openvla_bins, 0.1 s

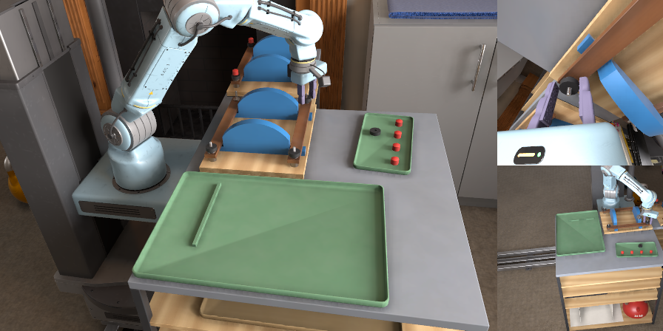R 149 -184 1270, 7 82 58, -73 43 -53, 34. Base. Camera 654, -6 -81 -58

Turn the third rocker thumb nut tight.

130 129 127 125 96 105 120 128 128 128
